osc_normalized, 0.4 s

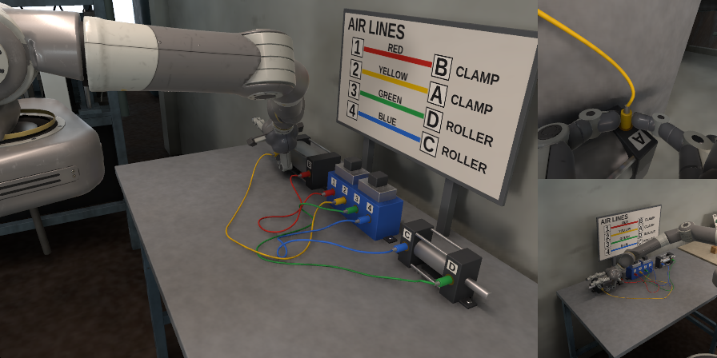R 788 322 45, 35 57 -74, 15 75 65, 14, tips 0 -21 158, 30 126 155, 0 16 160, -30 122 159. Base. Camera 0 -684 560, 54 72 -43, 80 -60 0

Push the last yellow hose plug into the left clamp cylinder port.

[-0.139, -0.038, 0.101, 0.000, 0.000, 0.000, 0.44, 0.000, -0.065, 0.000, 0.000, -0.007, 0.013, 0.000, 0.092, -0.007, 0.000, 0.011, -0.011, 0.000, 0.000, 0.000]
